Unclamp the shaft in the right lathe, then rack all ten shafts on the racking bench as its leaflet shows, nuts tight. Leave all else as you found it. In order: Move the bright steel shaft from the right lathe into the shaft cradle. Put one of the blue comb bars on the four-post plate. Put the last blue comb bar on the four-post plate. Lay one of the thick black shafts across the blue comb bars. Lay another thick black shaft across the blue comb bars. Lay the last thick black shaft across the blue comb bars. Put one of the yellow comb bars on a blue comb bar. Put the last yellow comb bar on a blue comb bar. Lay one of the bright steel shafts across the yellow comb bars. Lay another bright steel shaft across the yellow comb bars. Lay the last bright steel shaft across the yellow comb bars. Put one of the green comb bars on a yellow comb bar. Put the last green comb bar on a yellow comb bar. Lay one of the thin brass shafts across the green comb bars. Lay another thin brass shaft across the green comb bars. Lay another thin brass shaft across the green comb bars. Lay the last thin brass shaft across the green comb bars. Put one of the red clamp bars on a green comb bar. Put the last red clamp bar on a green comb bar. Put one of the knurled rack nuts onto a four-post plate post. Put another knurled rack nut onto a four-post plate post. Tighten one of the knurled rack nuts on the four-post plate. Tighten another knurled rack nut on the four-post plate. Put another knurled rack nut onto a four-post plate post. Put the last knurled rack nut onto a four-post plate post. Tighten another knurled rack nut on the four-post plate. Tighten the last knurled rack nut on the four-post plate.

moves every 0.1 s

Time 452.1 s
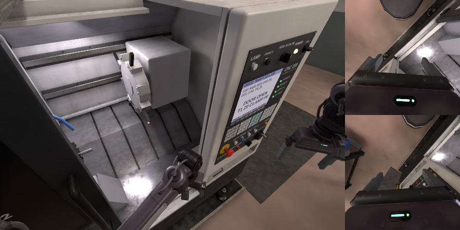C541 R606617323500600500404500528110e616527251 L516671324500600500404500529110e456630257 E517541

R498499499 L499499499
B500499500
B500495501
B499490502
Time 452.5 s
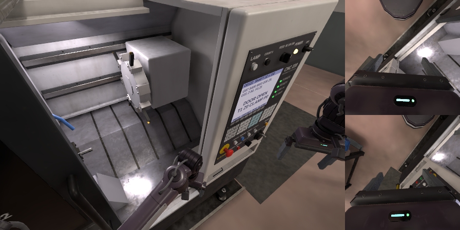C541 R606617323500600500404500528110e617527251 L517671324500600500404500529110e457630257 E517541

B499485503
B498480504
B498475504
B498471505
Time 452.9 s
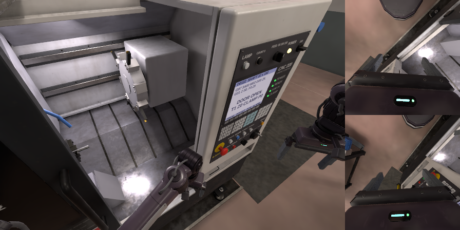C541 R606617323500600500404500529110e615527252 L517671324500600500404500529110e456630257 E517541

B498467506
B497463507
B497459508
B497455508
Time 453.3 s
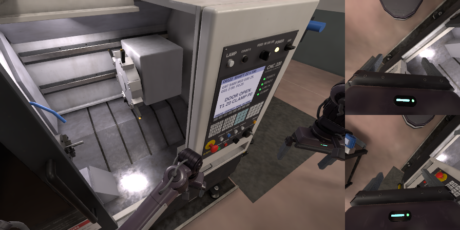C541 R606617323500600500404500528110e615527252 L517671324500600500404500529110e455630258 E517541

B497452509
B497449509
B496446510
B496444510
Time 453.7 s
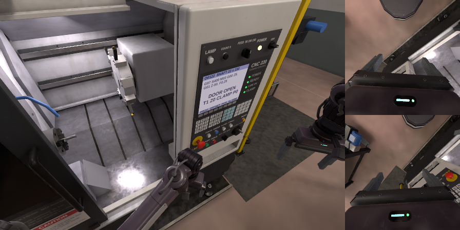C541 R606617323500600500404500529110e614527252 L517671324500600500404500529110e454630258 E517541

B496443511
B496441511
B496439511
B496439511
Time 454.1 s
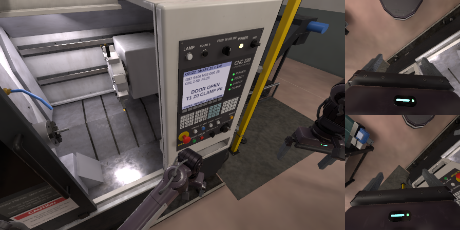C541 R606617323500600500404500528110e614527252 L517671324500600500404500529110e454630258 E517541

B496440511
B496439512
B496439512
B496440511
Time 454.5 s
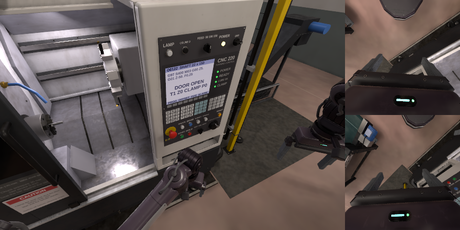C541 R606617323500600500404500528110e613527252 L516671324500600500404500529110e454630258 E517541

B496442510
B496444510
B496446510
B497448510
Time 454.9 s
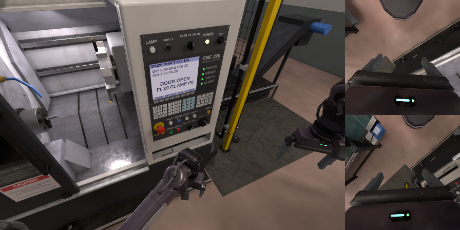C541 R606617323500600500404500528110e613527252 L516671324500600500404500529110e454630258 E517541

B497451509
L498500500 B497454508
B497458508
B497462508
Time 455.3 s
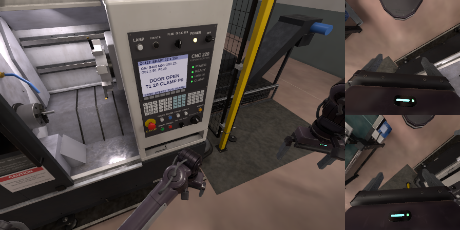C541 R606617323500600500404500528110e614527252 L516671324500600500404500529110e454630258 E517541

B497465507
B498469505
B498474504
B498479504
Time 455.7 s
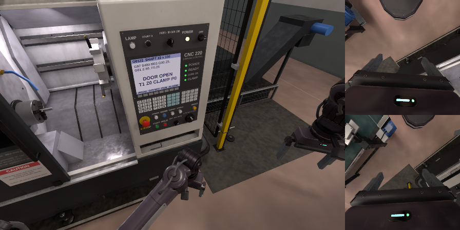C541 R606617323500600500404500528110e614527252 L516671324500600500404500529110e455630257 E517541

B499483504
B500488503
B500493501
hold
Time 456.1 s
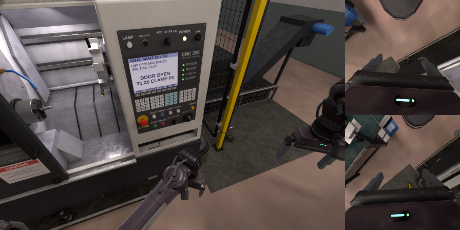C541 R606617323500600500404500528110e615527252 L516671324500600500404500529110e456630257 E517541

hold
hold
R499502499 L499502499
R500509499e499510503 L500508499e502508502
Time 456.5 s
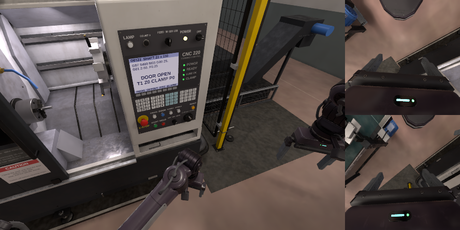C541 R606618323500600500404500528110e617527252 L517671324500600500404500529110e457630257 E517541

R500516499e499518503 L500516499e502517502
R499522499e499523503 L499523499e502521502
R498524499e499523504 L498525500e502520501
R498522499e499521503 L498522500e502520501
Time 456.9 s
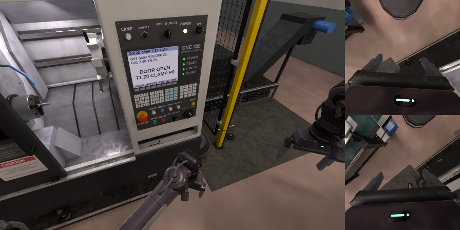C541 R606619323500600500404500529110e616527252 L516673324499600500404500529110e456629256 E517541

R498519499e498521503 L499519499e502520502
R498518499e498521503 L499519499e502520502
R498519499e499521503 L499519499e502520502
R499518499e498521503 L499518499e502520502
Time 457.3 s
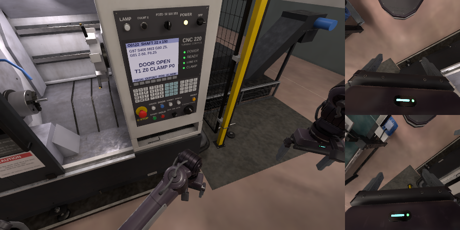C541 R606619323500600500404500528110e617527252 L516673324500600500404500529110e457629257 E517541

R499515499e498519502 L499516499e502520503
R498509499e498514502 L499510500e502516503
hold
L498499499
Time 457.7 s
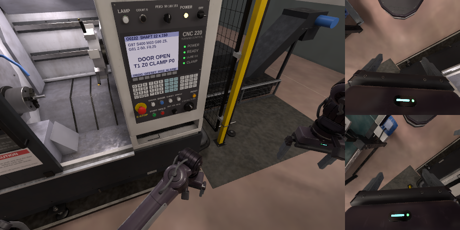C541 R606617323500600500404500528110e616527251 L516671324500600500404500529110e456630257 E517541

hold
hold
hold
E507499
E529498
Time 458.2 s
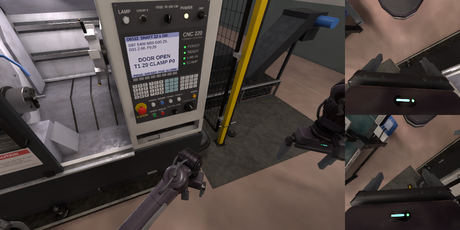C541 R607617323500600500404500529110e616527251 L517671324500600500404500529110e457630257 E517541

E558496
E580494
E582493
E561495
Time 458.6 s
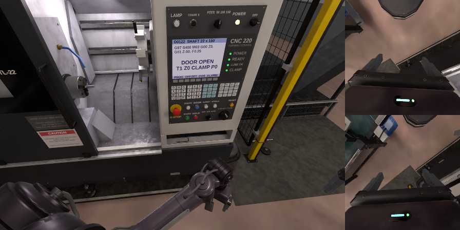C540 R629617289500600500416500555110e618528218 L543671316500600500416500555110e467630269 E533540

hold
hold
hold
hold
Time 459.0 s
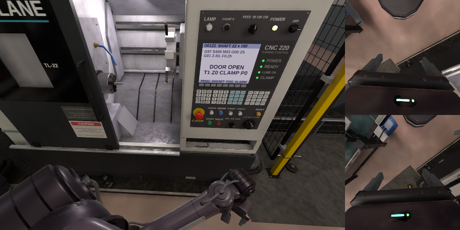C539 R636618274500600500423500564110e616528204 L553672310500600500423500564110e472631272 E540539

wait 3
L499499501
L501498504503502500500
L504496509506504499500
L506495515509506499500
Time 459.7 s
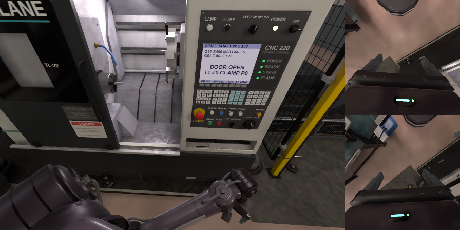C539 R636618274500600500423500564110e616528204 L555671313500600506426496567110e472630275 E540539

L509493520512509499500
L511491525515511499500
L511490530518513500500
L510489534520515501500
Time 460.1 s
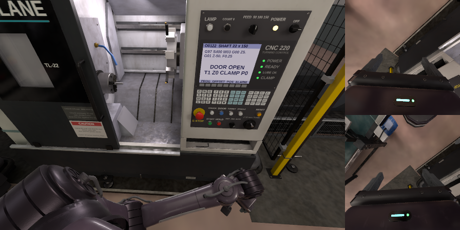C539 R635618274500600500423500564110e616528204 L560667325503595530439478576110e470628288 E540539

L507489539521516502500
L503491543522517503500
L498492548522518505500
L490493553521517507500
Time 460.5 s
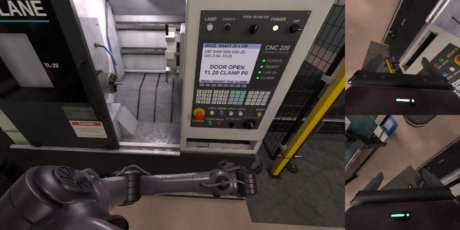C539 R635618274500600500423500564110e616528204 L561663345509581558463449577110e466619308 E540539

L480495559520516510500e484464545
L468496564519514512500e481458543
L455495570517511514500e477455538
L442495573514508516500e474455531
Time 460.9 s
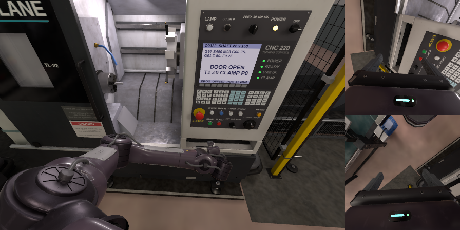C539 R635618274500600500423500564110e616528204 L545662374508564577490424564110e457601327 E540539

L430492574511505516500e471454524
L417490572508501516500e468455517
L406488566505498516500e467456511
L398486557502495515500e467461504
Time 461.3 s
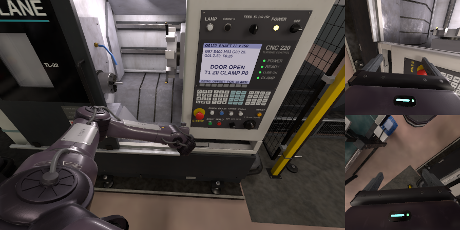C539 R635618274500600500423500564110e617528203 L508657404494555583510418556110e442580335 E540539

L394486546500492513500e467466498
L394487534499490512500e469471494
L397489522497489510500e471476491
L403492511496488507500e473481489
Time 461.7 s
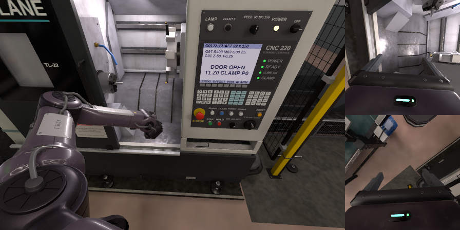C539 R636618274500600500423500564110e617528203 L462653418472555579514422560110e427566332 E540539

L413494502496488505500e477485489
L425497495495489504500e481489490
L438499491495490502500e483495489
L451500489496492501500e488496491
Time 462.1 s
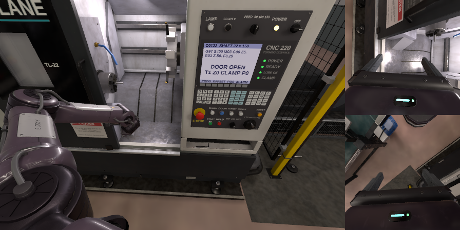C539 R636617274500600500423500564110e617528204 L431652416458559569507427567110e416561325 E540539

L465501489497494501500
L479500493499496501500
L491500496
L498498498
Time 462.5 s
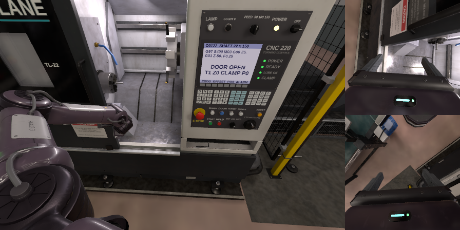C539 R636618274500600500423500564110e617528204 L423653414454560566505428569110e413560323 E540539

L500498498500500500500
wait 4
L501498498
L501497497
hold
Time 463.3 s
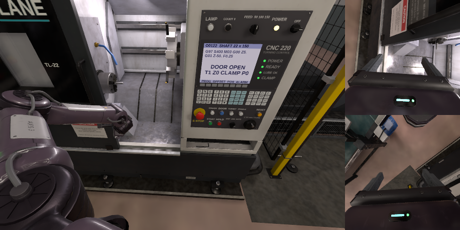C539 R636618274500600500423500564110e617528204 L423653414455560566505428569110e413560323 E540539

hold
hold
R490519510503488497460
R479538521507475494460e506520508
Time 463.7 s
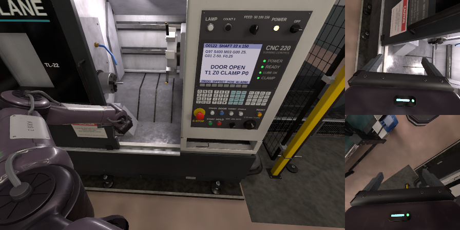C539 R633623277503600503416501554110e618529205 L423652414455560566505428569110e413560323 E540539

R470544526509472493460e507524508
R464541527511473494500e505520509
R456537525512474495460e503517510
R451533522512476497460e504522507
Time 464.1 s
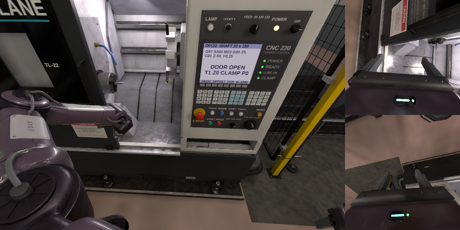C539 R616641288507598520402503517070e620538207 L423653413455560566505428569110e413560322 E540539

R446528520513478498460e505527504
R444523518514481499460e503523506
R441518514515483500460
R438514510515484501460
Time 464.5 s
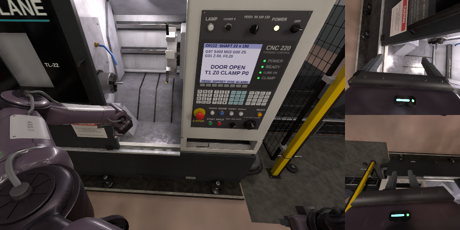C539 R592650296500592540401504490030e621547210 L423652413455560566505428569110e413560322 E540539

R436509507515487502470e500517507
R435504504515489503500
R435498499515491504500
R436493495514493505500e499518506
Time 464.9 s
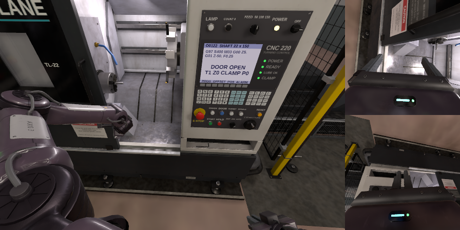C539 R564651298488581558403503476000e622555212 L424653413455560566505428569110e413560323 E540539

R438488492514495506500e499518506
R443486490513497507500e498520505
R465490492
R488495496 L500498499
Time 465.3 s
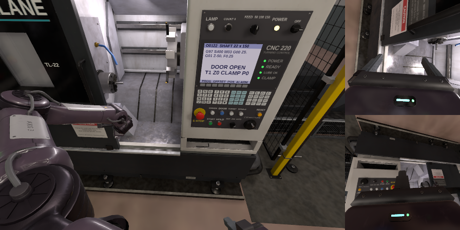C539 R545647295481571568404500473000e621562215 L424652414455560566505428569110e413560323 E540539

R499499499501500501500
hold
hold
hold
hold
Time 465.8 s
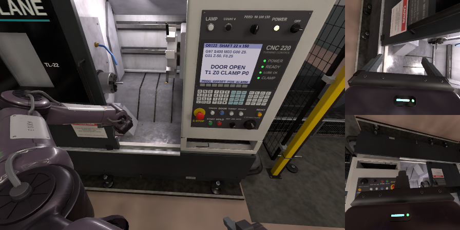C539 R545647295481571568404500473000e621562214 L424652414455560566505428569110e413560323 E540539

R500499497
hold
hold
R500500498
hold
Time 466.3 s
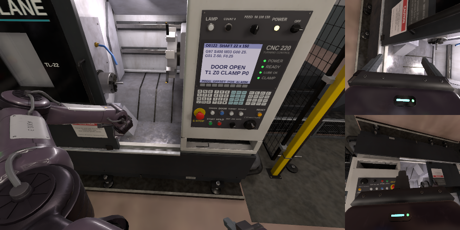C539 R545647294481571568404500473000e621562214 L424652414455560566505428569110e413560323 E540539

hold
B501500500
B505503500
B511507500
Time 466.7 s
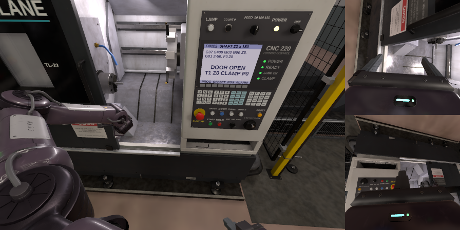C539 R545647295481571568404500473000e621562214 L424652414455560566505428569110e413560323 E540539

B518511500
B524514500
B529518500
B533521500
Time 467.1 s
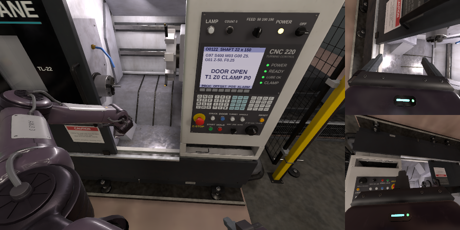C539 R545647295480571568404500473000e620562212 L424653414455560566505428569110e413560321 E540539

B538523500
B542526500
B545528500
B548530500
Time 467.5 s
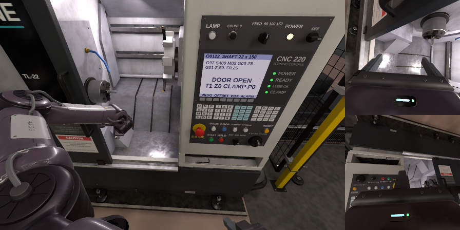C539 R545647295481571568404500473000e620562212 L424652414455560566505428569110e413560320 E540539

B551531500
B552532500
B553532500
B553532500
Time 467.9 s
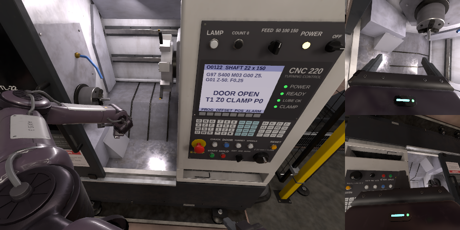C539 R545647294481571568404500473000e620562210 L424652414455560566505428569110e413560319 E540539

B553533501
B551532501
B549530500
B546528500
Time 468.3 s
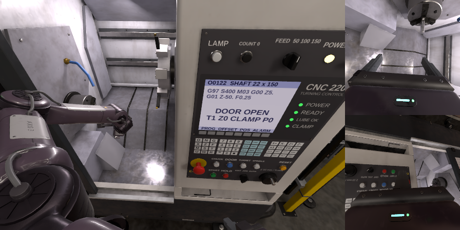C540 R545647294481571568404500473000e620562210 L424653413455560566505428569110e413560319 E540539

B543527500
B540525500
B536522500
B531519500
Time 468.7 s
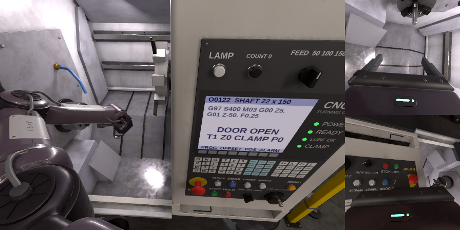C540 R545647294481571568404500473000e621562211 L424652413455560566505428569110e413560320 E540539

B525516500
B520512500
B514509500
B508505500
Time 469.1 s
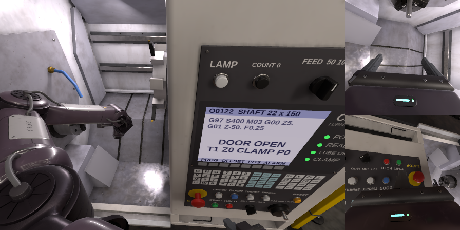C540 R545647294480571568404500473000e621562212 L423652413454560566505428569110e412560321 E540539

R500499498
hold
hold
hold
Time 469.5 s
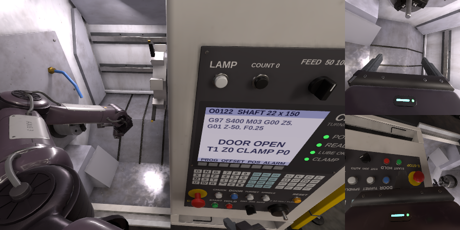C539 R545647295481571568404500473000e621562214 L424652414455560566505428569110e413560323 E540539

hold
hold
hold
hold
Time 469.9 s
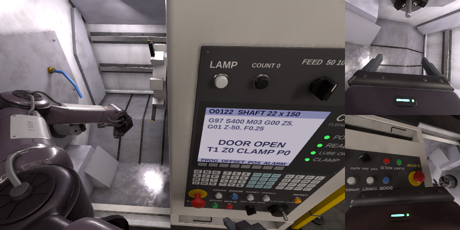C539 R545647294480571568404500473000e621562214 L424653414455560566505428569110e413560323 E540539

L481498501501498501460
L462499504502497502460
L453500505503497503460
L454500504503497503500
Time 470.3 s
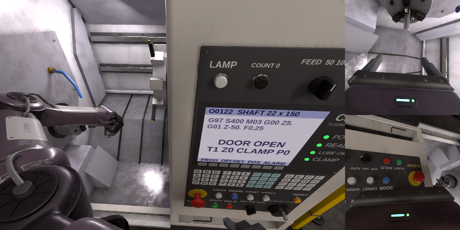C539 R545647295481571568404500473000e621562214 L408653416450557565505426567106e411560321 E540539

L455499504502496503500
L456499504502496502460
L456499505503497502460
L456500506503497503464
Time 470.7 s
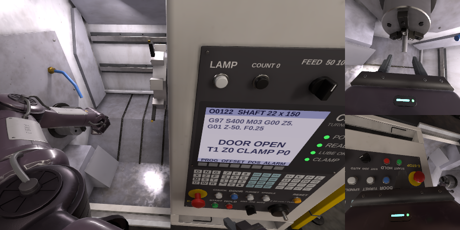C539 R545647295481571568404500473000e621562214 L388653419444552564504424565049e410561320 E540539

L465503507502498502500
R500500500 L475505509501499501500
R499500506 L483506510
R498500512 L488507511
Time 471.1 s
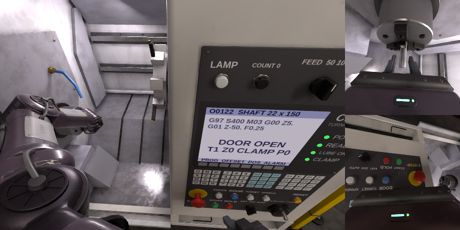C539 R545647297481571568404500473000e621562215 L378656424443551564504423564034e415564324 E540539

R498501514500499500500 L488508511
R498501514 L489508510
R498500514 L494504505
R498500514
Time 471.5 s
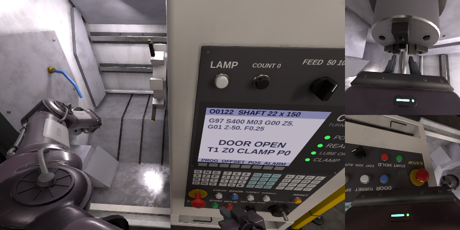C539 R544647303480571568404500472000e619563220 L374660427442551564504423564034e422570327 E540539

R498500514
R498500513500499500500e494499514
R499500511e495498512
R501500508e495499509
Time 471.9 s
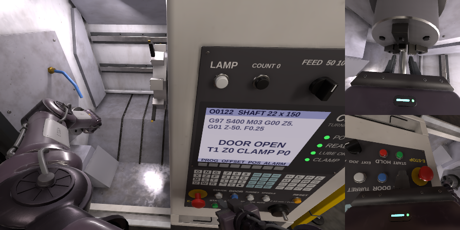C539 R543648310479571567404500471000e617563225 L374659427442551564504423564034e422570327 E540539

R501499505
R501499504
R501499503
hold
